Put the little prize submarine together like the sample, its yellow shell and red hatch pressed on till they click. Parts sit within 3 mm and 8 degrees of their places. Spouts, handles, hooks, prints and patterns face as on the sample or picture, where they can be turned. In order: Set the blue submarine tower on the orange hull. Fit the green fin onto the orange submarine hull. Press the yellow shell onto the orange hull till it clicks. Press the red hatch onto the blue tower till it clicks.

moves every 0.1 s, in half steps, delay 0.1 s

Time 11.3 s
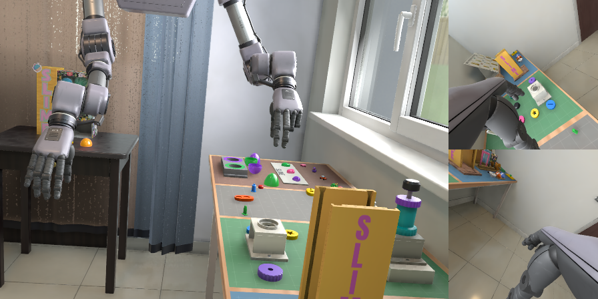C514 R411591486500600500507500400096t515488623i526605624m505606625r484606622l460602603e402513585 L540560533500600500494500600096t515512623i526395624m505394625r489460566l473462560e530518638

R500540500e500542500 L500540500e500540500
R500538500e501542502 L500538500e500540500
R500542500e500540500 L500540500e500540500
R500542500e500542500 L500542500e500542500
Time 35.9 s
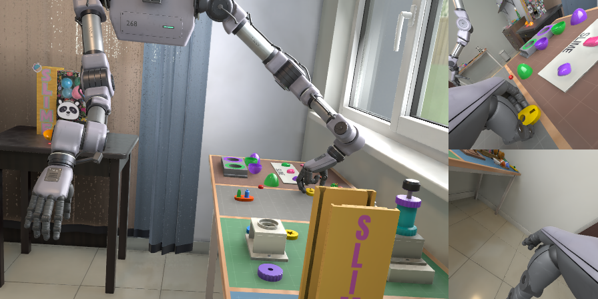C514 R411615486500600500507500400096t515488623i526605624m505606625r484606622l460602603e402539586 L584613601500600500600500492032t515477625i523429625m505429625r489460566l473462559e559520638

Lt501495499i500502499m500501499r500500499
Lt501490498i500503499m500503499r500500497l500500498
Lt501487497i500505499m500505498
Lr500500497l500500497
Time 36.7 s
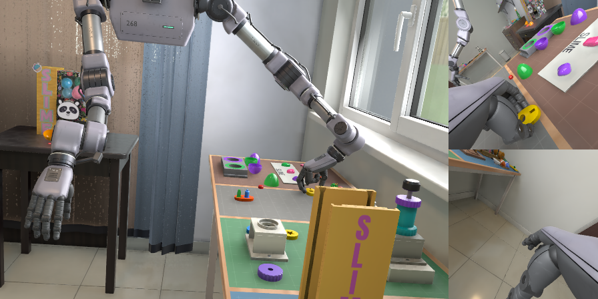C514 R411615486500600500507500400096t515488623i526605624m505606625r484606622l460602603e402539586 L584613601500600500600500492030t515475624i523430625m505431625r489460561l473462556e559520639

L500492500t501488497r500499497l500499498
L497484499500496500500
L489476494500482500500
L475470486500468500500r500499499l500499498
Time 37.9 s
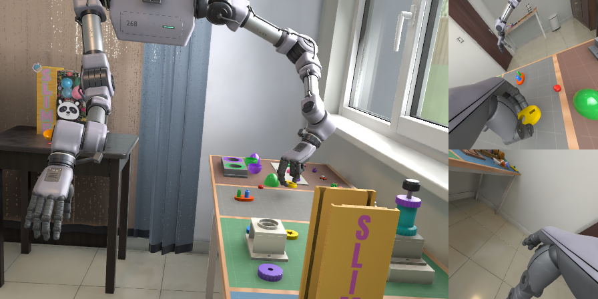C514 R411615486500600500507500400096t515488623i526605624m505606625r484606622l460602603e402539586 L561604588500600501579499562030t514475624i522431626m505431625r488457556l472460551e569496654

L447492469498456501500
L447492469496460501500
L447492469496460501500
L444492468497456499500
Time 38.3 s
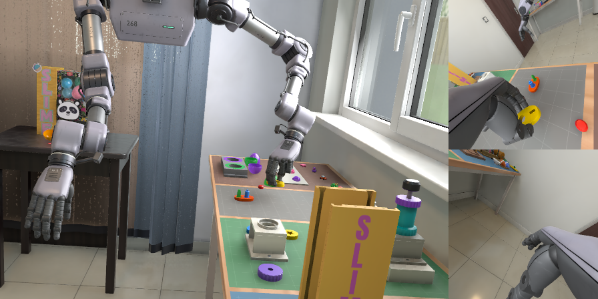C514 R411615486500600500507500400096t515488623i526605624m505606625r484606622l460602603e402539586 L549602581499600501554500584030t514475624i522431626m505431625r488457556l472460551e564501662

L438490462497448499500
L430490459498442501500
L430492459500442500500t502489498
L440500463499446498500
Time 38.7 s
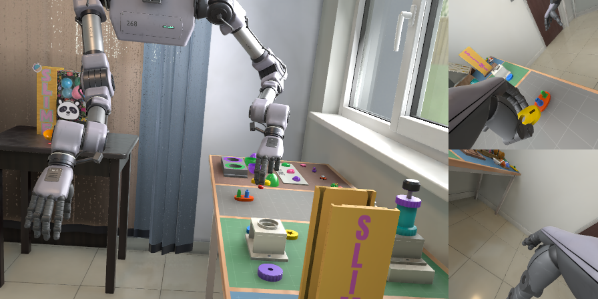C514 R411615486500600500507500400096t515488623i526605624m505606625r484606622l460602603e402539586 L536600574499600500520501598030t514475624i522431626m505431625r488457556l472460551e543523673

L454512471499452498500
L472520483500468500500
L489518494500486500500
L500512500499498498500
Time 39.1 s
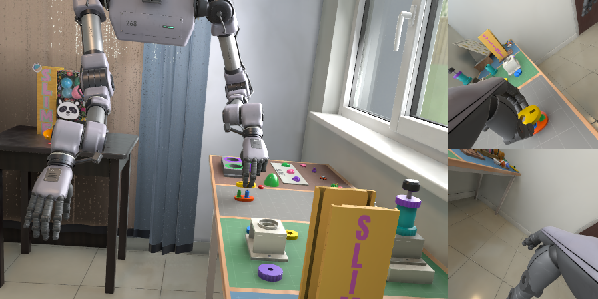C514 R410615486500600500507500400096t515488623i526605624m505606625r484606622l460602603e402539586 L525602567499600499486501599030t515476624i522431626m505431625r488457556l472460551e514541672

hold
L501502502
L500502500500500500500
hold
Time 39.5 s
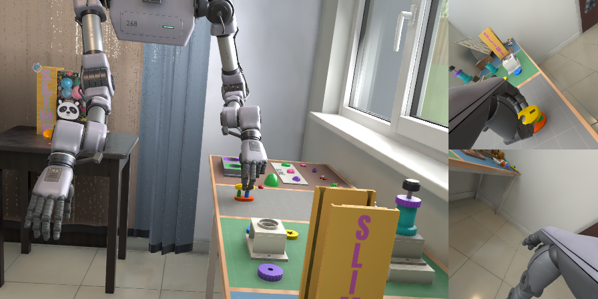C514 R411615486500600500507500400096t515488623i526605624m505606625r484606622l460602603e402539586 L525603567500600499485501599030t515476624i522431626m505431625r488457556l472460551e512542671

L500500500
hold
hold
L502500499500498504500
L504500500498498507500
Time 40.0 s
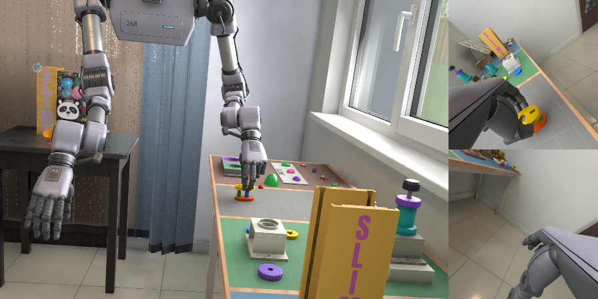C514 R411615486500600500507500400096t515488623i526605624m505606625r484606622l460602603e402539586 L525604567500600499484501599030t515476624i522431626m505431625r488457556l472460551e512542671

hold
L501504502
L498508501
L499508498
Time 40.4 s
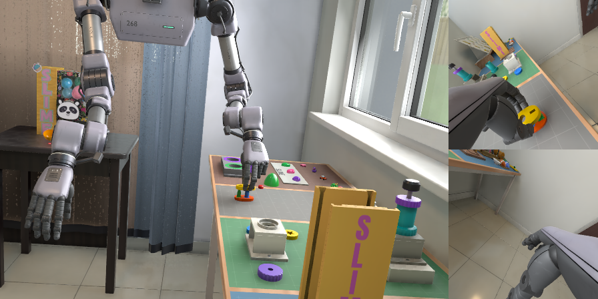C514 R411615486500600500507500400096t515488623i526605624m505606625r484606622l460602603e402539586 L525604568496600498484501599030t515476624i522431626m505431625r488457556l472460551e514541672

hold
L500502500498500501500
hold
hold
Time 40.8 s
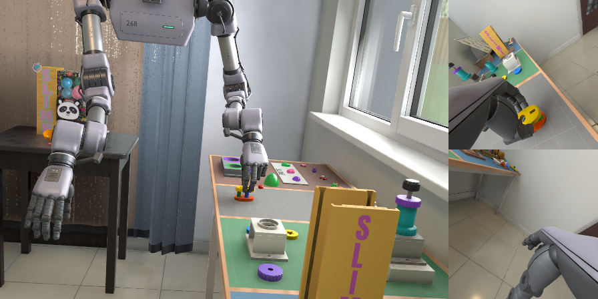C514 R411615486500600500507500400096t515488623i526605624m505606625r484606622l460602603e402539586 L525605567496600498484501599030t515476624i522431626m505431625r488457556l472460551e513542671

hold
L499506498502502499500t501484496i499509498m500507498r500500501
L499512498502504499500t503471490i499515495m500513496l500501501
L499516498t505457481i498522492m500520492
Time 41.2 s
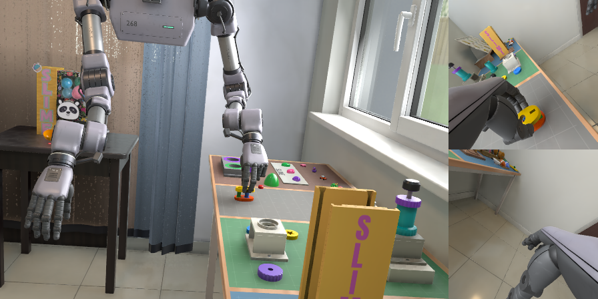C514 R411615486500600500507500400096t515488623i526605624m505606625r484606622l460602603e402539586 L525606567496600498484501599029t515476624i522431626m505431625r488457556l472460551e513542671

L500516500500502500500i498522492
L501514502t506457480i498523492m500521491l500499500
L501512502r500500499
L500510500l500499499
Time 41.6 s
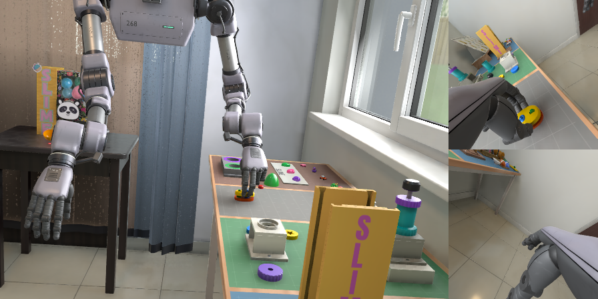C514 R411615486500600500507500400096t515488623i526605624m505606625r484606622l460602603e402539586 L525609567497600499486501599028t513474624i522432625m505431625r488457557l472460552e513542670

L498510501
L499510503
L500512506
L500516506
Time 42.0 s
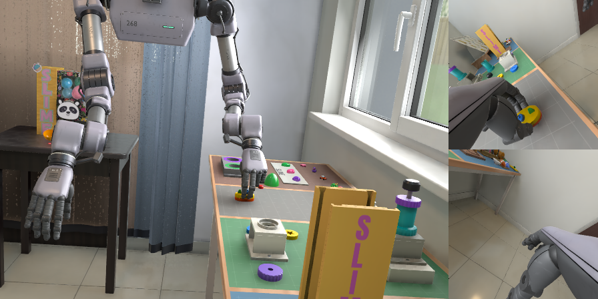C514 R411615486500600500507500400096t515488623i526605624m505606625r484606622l460602603e402539586 L525610567497600498486502599027t513474624i522432625m505431625r488457556l472460551e512543670

L501520508502500499500
L500522511
L500526511
hold
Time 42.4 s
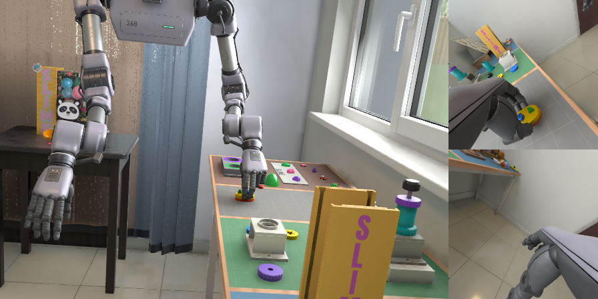C514 R411615486500600500507500400096t515488623i526605624m505606625r484606622l460602603e402539586 L525611567497600497486502599027t513474624i522432625m505431625r488457556l472460551e511543670

L499520509
L497518510
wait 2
L498512507t506464485i498519494m500518493
L498506505t505469488i499516495m500515494
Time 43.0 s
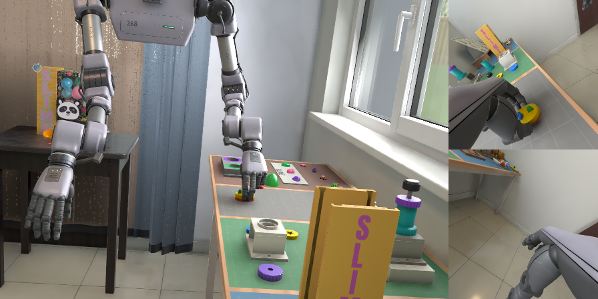C514 R411615486500600500507500400096t515488623i526605624m505606625r484606622l460602603e402539586 L526612568497600497486502599027t513474624i522432625m505431625r488457556l472460551e511543670

L498504505t505473491i499514496m500514495
L499502503t504475492i499513497m500512496
L498498501t504477493i499512497
L497496497t503479494m500511497
